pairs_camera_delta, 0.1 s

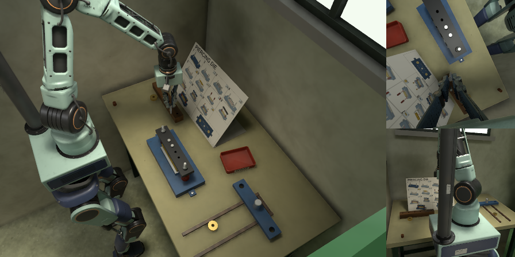R -92 -106 1200, -2 59 81, -97 18 -15, 12. Base. Camera 1099, 2 -60 -80

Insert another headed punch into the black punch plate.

position x=+8 y=+36 z=-37 rotation rx=-0.4 ry=+0.0 rz=+0.0 grip=-12
